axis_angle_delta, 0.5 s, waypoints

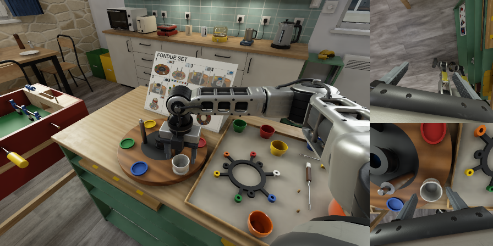R 429 -250 81, 0 1 -100, -75 -67 0, 70. L 330 330 286, 0 0 -100, 0 -100 0, 110. Base. Head -34 37. Camera 112 -49 505, 66 -45 -61, -56 -83 0

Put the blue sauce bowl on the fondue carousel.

right position: -3.4 -8.4 5.8; rotation: -0.03 0.02 -1.00 4.3
left position: 0.0 0.0 0.0
base: 0.0 0.0 0.0
